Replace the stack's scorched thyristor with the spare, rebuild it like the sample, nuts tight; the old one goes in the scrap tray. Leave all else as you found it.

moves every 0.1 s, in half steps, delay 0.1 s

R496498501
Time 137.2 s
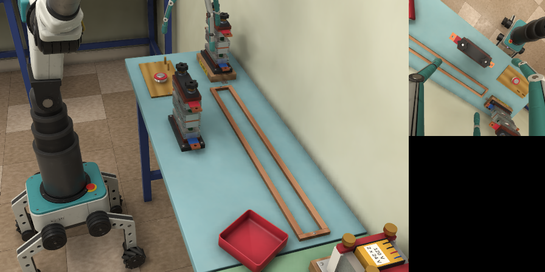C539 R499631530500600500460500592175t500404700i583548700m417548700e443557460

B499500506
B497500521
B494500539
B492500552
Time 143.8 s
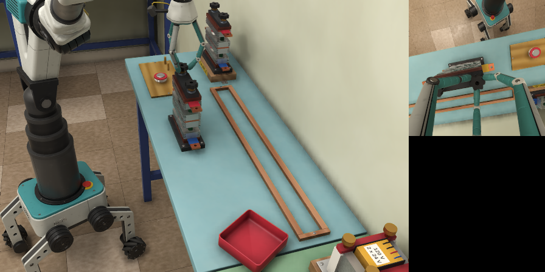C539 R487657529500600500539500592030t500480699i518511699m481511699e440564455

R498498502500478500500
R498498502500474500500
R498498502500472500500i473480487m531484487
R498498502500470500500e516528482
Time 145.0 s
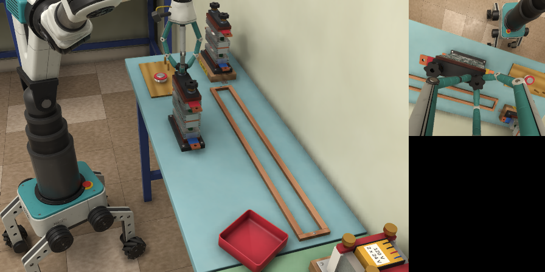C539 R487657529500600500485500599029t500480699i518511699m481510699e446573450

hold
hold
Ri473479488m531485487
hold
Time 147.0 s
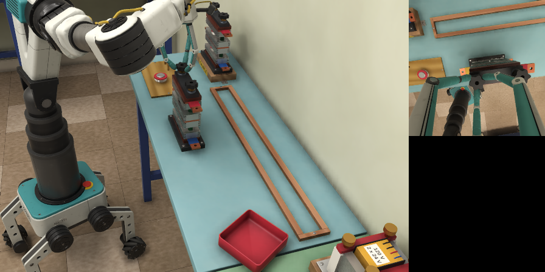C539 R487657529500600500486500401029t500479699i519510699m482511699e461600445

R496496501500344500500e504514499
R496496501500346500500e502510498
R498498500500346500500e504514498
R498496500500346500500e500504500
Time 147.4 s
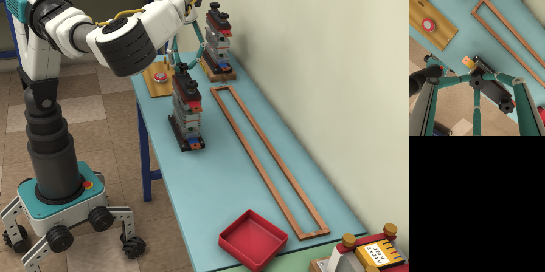C539 R487657529500600500566500425029t500479699i519510699m482511699e461600445

R498496500500344500500e504512499
R498496500500344500500e502508498
R498498502500344498500e498500498
R498498502500346498500e504512499
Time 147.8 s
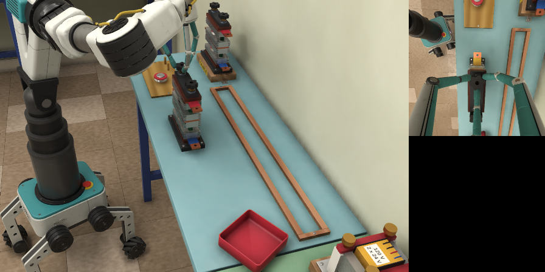C539 R487657529500600500600500503029t500479699i519510699m482511699e462600445

R498496502500354498500
R498498502500394500500
R498498502500440500500
hold
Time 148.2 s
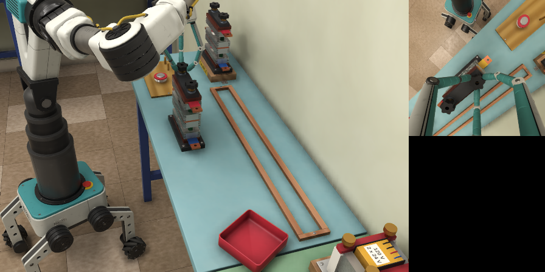C539 R487657529500600500578500563029t500480699i519510699m482511699e463604445

Ri471481487m528482488
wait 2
R498496502500498500500t500512497i485490495m515491495
R498496502500506500500t500501500i500500501m501500500
R498498502500546500500t500499500i501500500m499500500e487484496
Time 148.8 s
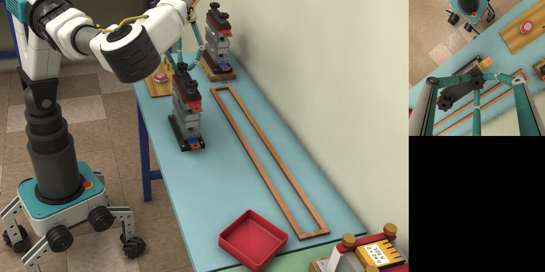C539 R487657529500600500576500565031t500479699i520511700m481511699e463604445

R496498502500594500500t500499500i501500500m499501500
R496498502500632500500t500498499i501501499m498500499
R496496502500650500500t500498500i501502500m498501500
R498496502500656500500t500495500i503504499m495502500e458430503
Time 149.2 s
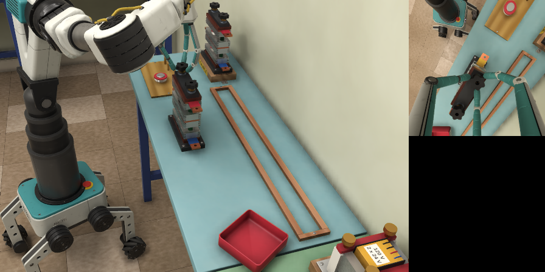C539 R487657529500600500599500510036t500476699i522512699m479512699e459596445

R498496502500656500500i503503500m496502501
R496496502500658500500t500496500
R496496502500658498500e449420515
R498498500500658498500
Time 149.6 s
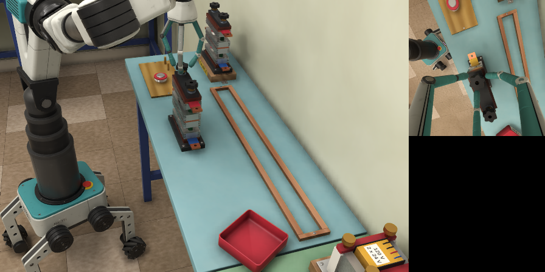C539 R487657529500600500571500430045t500471699i525515699m475515699e452582447

R498498500500656498500e447416527
R496498502500656500500
R498498502500656500500
R498498502500658500500e465448527
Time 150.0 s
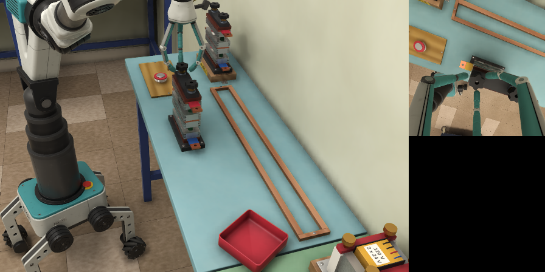C539 R487657529500600500491500400046t500470699i525515699m475515699e444568453

R498496500500658498500e477474513
R498496500500658498500e490494501
R498496500500656498500e498502496
R498498500500656500500e501504496
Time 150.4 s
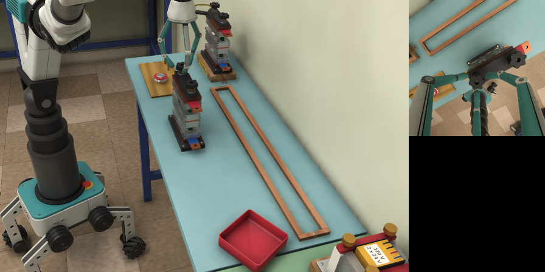C539 R487657529500600500417500444046t500470699i525515699m475515699e440564455

R496498501500656500500e505510491
R496498501500658500500e505510491
R496498501500658500500e503508494
R498498500500658500500e502502498
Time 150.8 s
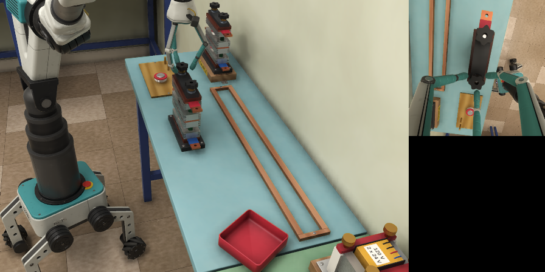C539 R487657529500600500404500528046t500470699i525515699m475515699e441565455

R498498502500658500500e500498500
R498496500498658500500e498498502
R496496501498656500500t500502500i498499500m502499500e498498502
R496498501500656500500t500507500i496498500m504498500e498500500
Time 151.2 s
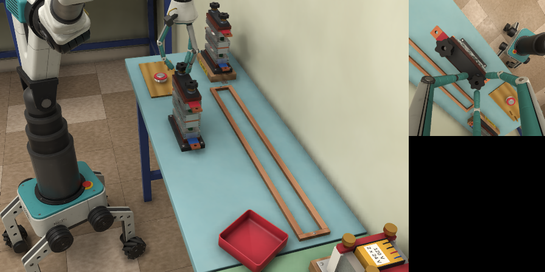C539 R487657529500600500460500592045t500471699i525514699m475514699e440563455

R496498502500648500500t500509500i496498500m504498500e489482511
R496498501500610500500t500504500i496498500m504498500
R496498501500556500500t500499500i496498500m504497500
R496498502500478500500t500501500i500499500m500499500
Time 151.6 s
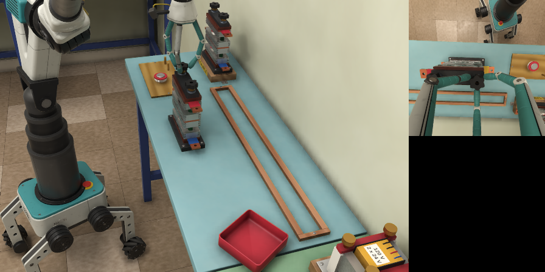C539 R487657529500600500525500597035t500476699i520512699m479512700e438560458

R498498500500412500500t500509498i492495497m509495497
R498498500500368500500t500515496i484491495m518491494e552588449
R498496500500350500500i485491495m519492494
R498496502500344498500t500515496i483490494m521490493
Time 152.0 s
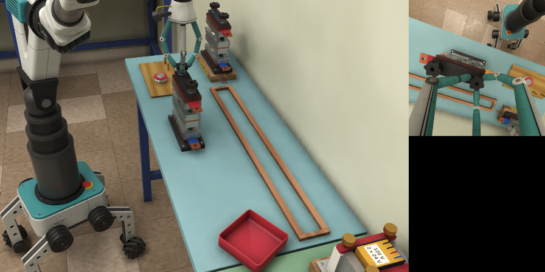C539 R487657529500600500468500595031t500478699i519511699m479511699e444570451

R498496502500344498500t500517494i480488492m524488491
R498496502500344498500t500519494i477487491m526487490
R498496502500344500500t500521493i474486490m529485489e544578478
R496496502500342500500
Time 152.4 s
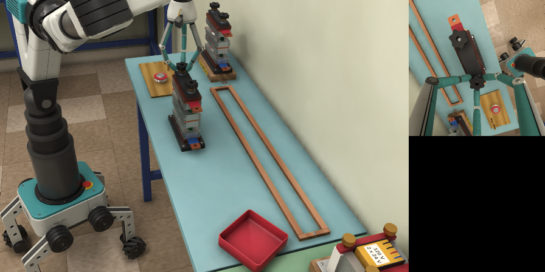C539 R488657528500600500407500536030t500479699i519511699m481511699e453584447

R496496502500342500500i474485489
R496496502500342500500t500518494i476487491m525486490
R494496503500342500500t500520493i474486489m528485488
R494496503500342500500e534564500
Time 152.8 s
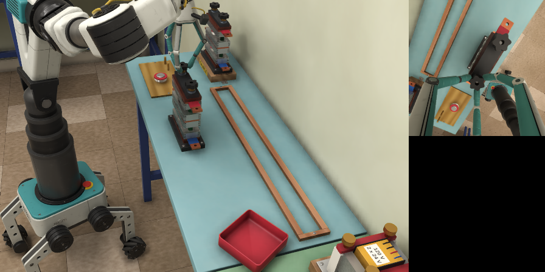C539 R488657529500600500413500451030t500479699i519511699m481511699e459596445

R494496503500342498500t500518494i476488491m525487490e514530498
R494496503500344498500t500520494i473487490m528486489e506518497
R494496501500344500500e500508498
R496496501500342500500e502512500
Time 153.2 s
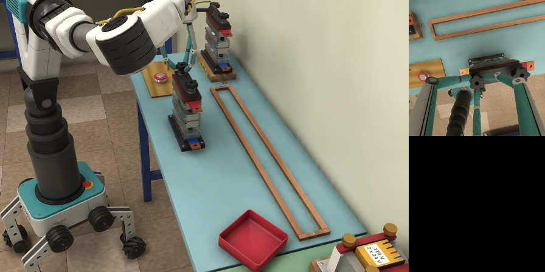C539 R488657529500600500482500402030t500479698i519511699m481512699e461599445

R496496501500342500500t500520493m527485489e504516499
R496496501500342500500e502510498
R496496501500342500500e502510498
R496496501500342500500e498504498
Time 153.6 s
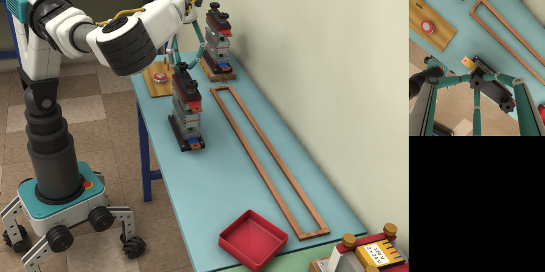C539 R487656529500600500565500424030t500479698i519511699m481511699e461600445

R496496501500342500500e498504498
R498496500500344500500e502512498
R498496500500344500500e500506498
R498496500500344500500e508520499
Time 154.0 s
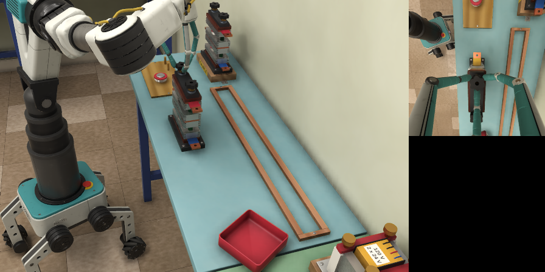C539 R487656529500600500600500501030t500479698i518511699m481511699e461600445

R498496500500350500500t500513496i481491493m520490493
R498496500500390500500t500515496i478490492m523489492
Rt500513497i481491494m520490493
hold
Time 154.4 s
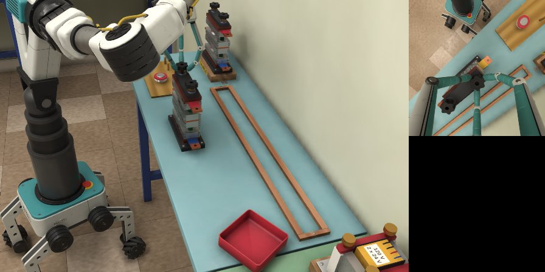C539 R487656529500600501577500563031t500479699i519512699m481512699e463604445

Rt500515496i477489492m523488492
Rt500513496i480491493m520490493
Rt500514495i479490492m521489492
Rt500507498i489495497m511494497
R498496502500498500500t500500501i500500501m500499500
R498496502500524500500t500499500i501500500m499500500
R498498502498570500500t500499500i501501500m499501500
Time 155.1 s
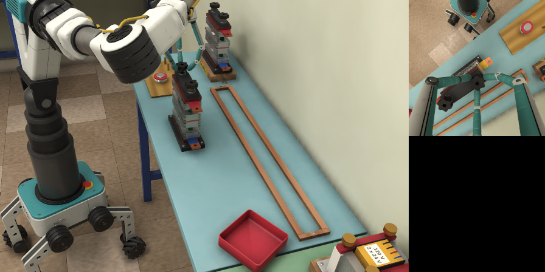C539 R487656529500600501576500565034t500478699i520512700m480513700e463604445

R498498502498616500500t500498499i501501499m499501499e473452497
R496496502498642498500t500498500i502502500m498501500
R496496502500652498500t500495500i504502500m496502500
R496496502500656498500e456432502
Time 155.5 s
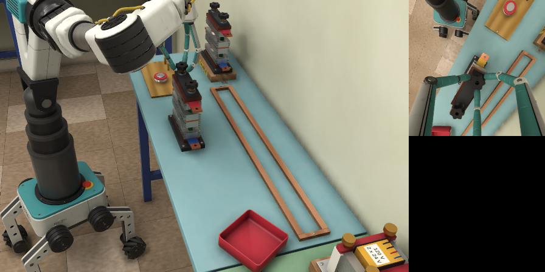C539 R487656529500600499599500510038t500475699i523514699m478514699e459594446

R498496502502658500500t500496500m497501500
R498496502502658500500e449422511
R496496502500658500500
R496498501500658498500
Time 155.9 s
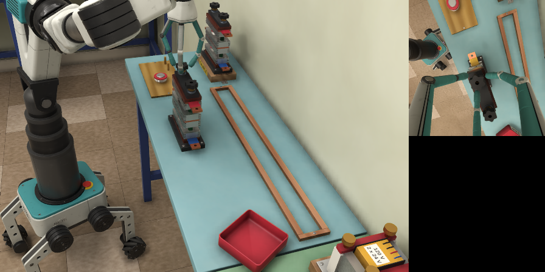C539 R487656529500600500571500430046t500471699i525515699m475515699e451581448

R496498501500656498500e447418529
R498498500500656498500
R498496500500656500500e454432534
R498496502500658500500e469456524
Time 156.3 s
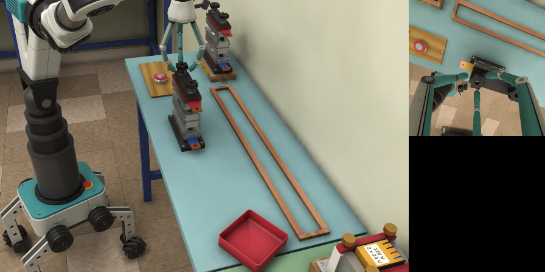C539 R487656529500600500491500400046t500471699i525515699m474515699e443567453

R498498502500658500500e489488505
R498498500500658498500e499502496
R498498500500656498500e501504494
R498498500500656498500e500500498
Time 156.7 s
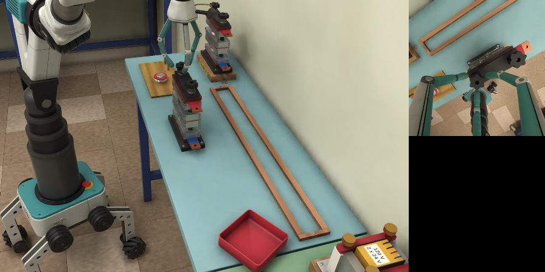C539 R487656529500600500417500444046t500471699i525515699m474515699e441564455

R496498501500656500500e498500500
R496498501500658500500e500502498
R496496501500658500500e502504498
R498496500500658500500e505510493
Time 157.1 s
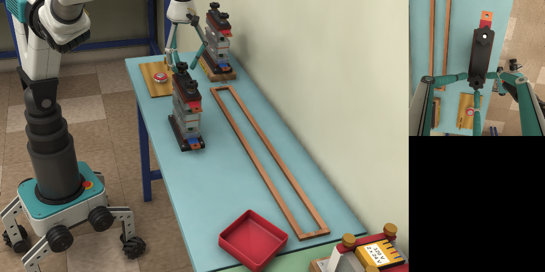C539 R487656529500600500404500527046t500471699i525515699m474515699e440564455

R498496502500658500500e505510493
R498498502500658500500e505508495
R496498501500658500500t500504500i496498500m504498500e497494504
R496498501500656500500t500509500e491488509
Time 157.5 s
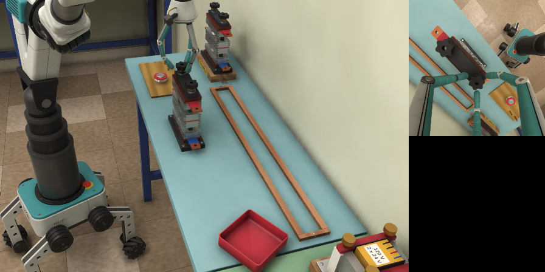C539 R488656529500600500460500592046t500471699i525515699m475515699e440564455

R496498501500630500500t500504500i496498500m504498500e486480514
R496498501500586500500t500503500i496498500m504498500
R498496502500516500500t500499500i496498500m504498500
R496496501500442500500i499499500m500499500
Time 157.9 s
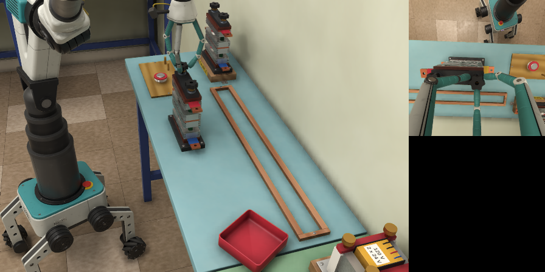C539 R487656529500600500525500597035t500476699i521512700m479513699e438561457

R498498500500386500500t500508498i490494497m510493497
R498498500500358500500t500518495i480488492m521488492
R498498500500348500500t500515496i482489493m520490493e558598452
R498496502500344500500i483488493
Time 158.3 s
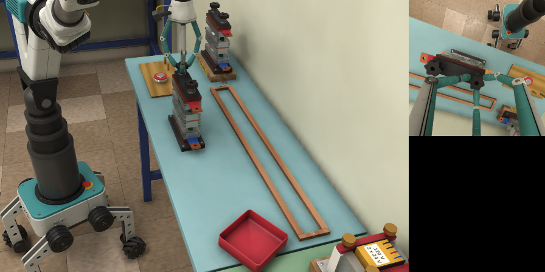C539 R487656529500600500468500595030t500478699i518511699m480510699e446572450

R498496502500344500500i483488493m520490493
R498496502500342498500t500514496i482488493e545582476
R496496502500342498500t500515495i480487492m522489492
R496496502500342498500t500517495i478486491m523488491
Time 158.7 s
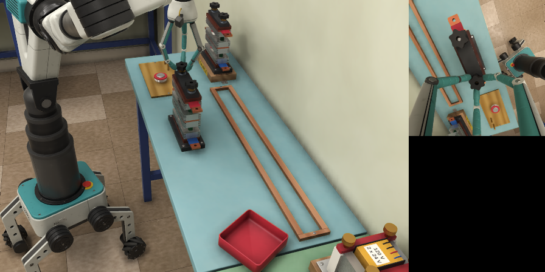C539 R487656529500600500407500536030t500478698i518511699m481511699e454586446

R496496502500344500500t500518494i477485490m525487490
R496496502500344500500t500519493i475484489m527487489
R496496502500344500500e536570497
R496496502500342500500t500519494e522546497
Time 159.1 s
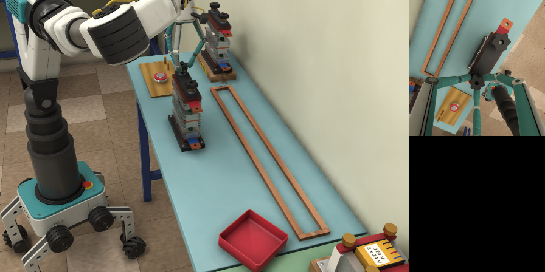C539 R487656529500600500413500451030t500479698i518511699m481511699e460598445

R496496502500342500500e510522499
R496496502500342500500e498502498
R496496501500342500500e500508498
R496496501500342500500e499510496
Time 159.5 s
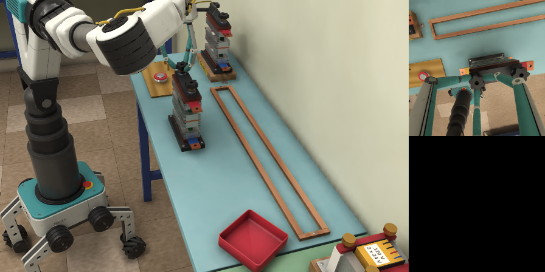C539 R488656529500600500482500402030t500479698i518511699m481511699e461599445

R496496501500342500500e501514496
R496496501500342500500e504516498
R496496502500344500500e501510496
R496496502500344500500e506518497
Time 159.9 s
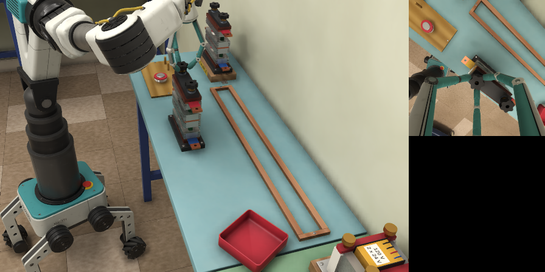C539 R487656529500600500565500424030t500479698i518511699m482511699e461599445

R496496501500342500500e501512496
R496496501500342500500e498506496
R496496501500342500500e499510496
R496496501500342500500
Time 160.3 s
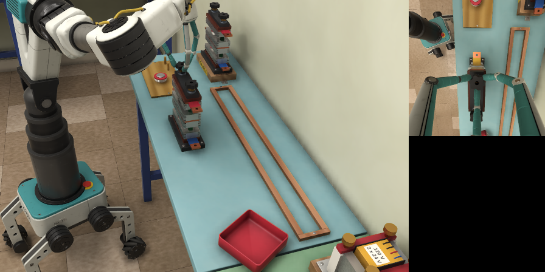C539 R487656529500600500600500501030t500479698i518511699m482511699e461599445

R498496500500368500500
R498496502500416500500
Ri473484489
hold
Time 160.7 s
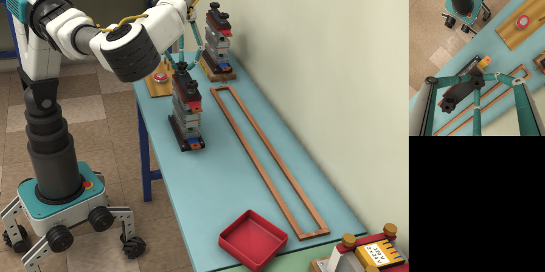C539 R487656529500600500578500563030t500479698i518511699m482511699e464604445

hold
hold
R498496502500498500500t500514496i480488492m520489493
R498496502500506500500t500505499i493496498m507496498
R498496502500546500500t500499500i501500500m500501500
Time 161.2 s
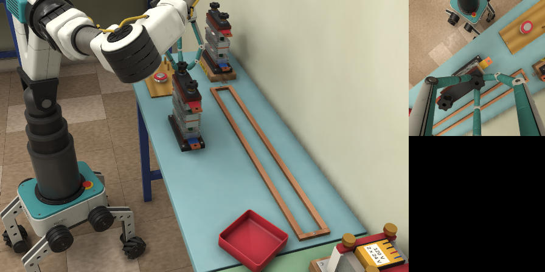C539 R487656529500600500576500565031t500479698i519511699m481511699e464604445

R498496500500594500500t500499500i501501500m499501500e477466495
R496496502500632500500t500499500i501501500m498500500
R496498502500650500500t500498500i501502500m498500500
R496498502500656500500t500497500i502502500m497501500
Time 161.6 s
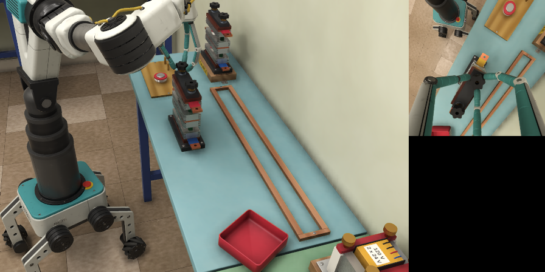C539 R487656529500600500599500510036t500476698i521513699m479513699e460596445

R498498502500658500500t500498500m497502500e456430504
R496496501500658500500t500498500i503501500m497501500
R496496501500656500500t500498501i502501500m498501500
R496496502500656500500t500497501e448420519
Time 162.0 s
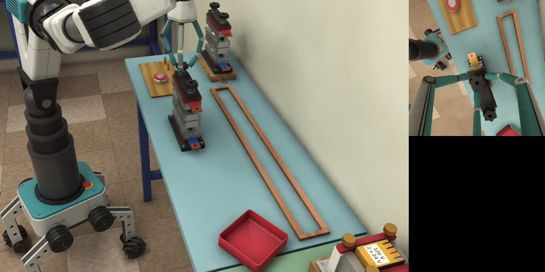C539 R487656529500600500571500430043t500473699i524514699m476514699e452583447

R498498502500656500500i501500500
R498498502500658498500m499500500
R498496500500658498500
R498496500500658498500e459440529
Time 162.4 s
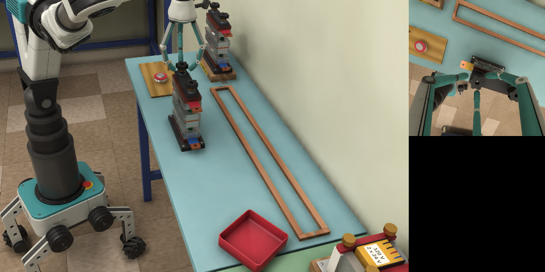C539 R487656529500600500491500400045t500471699i525514699m475515699e444569452

R498496500500656500500e476466517
R498498500500656500500e491488505
R498498500500656500500e498500498
R498498500500658498500e500500498
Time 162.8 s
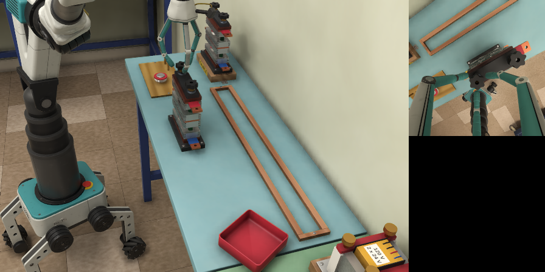C539 R487656529500600500418500443045t500471699i525514699m474515699e440564455

R496498501500658498500e503508494
R496498501500658500500e503508494
R496498501500656500500e503506496
R498498500500658500500e500500500
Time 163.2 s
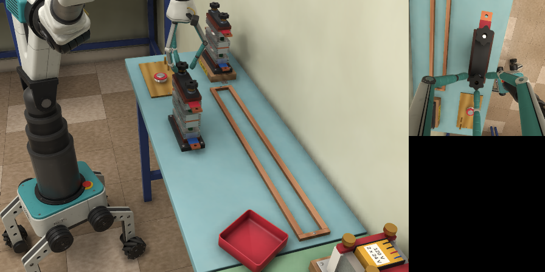C539 R487656529500600500404500527045t500471699i525514699m474515699e440564455

R498496502500658500500e498498502
R496496502500658500500e502504498
R496496501500656500500t500503500i498499500m502499500e501506496
R498498500500656500500t500505500i496498500m507496500e496496502
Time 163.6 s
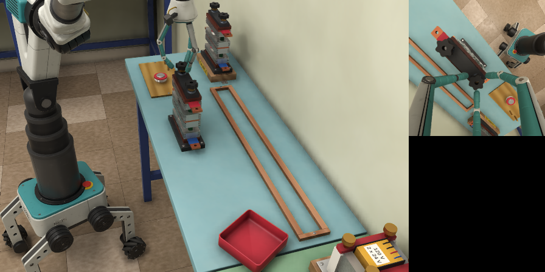C539 R487656529500600500460500592045t500472699i525514699m475514699e440564455

R498498500500650500500t500505500m504498500e491486509
R496498501500610500500t500505500i496498500m504498500
R496498501500556500500t500504500i496498500m503498500
R496498501500476500500t500499500i496498500
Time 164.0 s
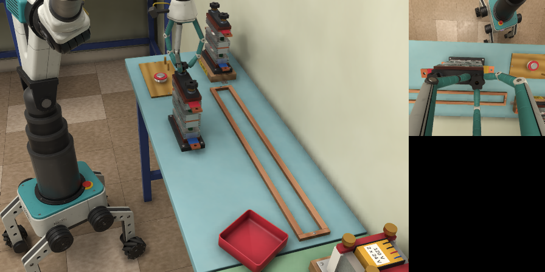C539 R487656529500600500525500597034t500477700i521512699m479512699e438561457

R496496502500412500500t500507498i491495497m509494497
R498496502500368500500t500516494i482489493m520489492e554586451
R498496500500350500500t500524492i475484489m530486488
R498496500500346500500
